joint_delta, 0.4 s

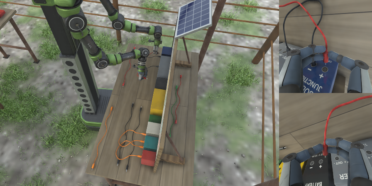R joints -29 8 78 -34 -110 -43, 468 -91 933, 16 -6 -99, 33 94 -1, 6, tips 0 -13 127, 12 9 130, -12 10 131. L joints 6 17 63 -14 -75 -102, 556 238 903, -5 -42 -90, 17 89 -43, 6, tips 0 14 127, 12 -8 130, -12 -10 131. Torso joints 838. Base. Camera 526 -1125 2248, -5 56 -83, 100 9 0

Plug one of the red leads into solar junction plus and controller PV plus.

R501500499500501500494t500507497i500494497m500492496 L498500502500498501494t500493496i500506496m500508496 B500500500
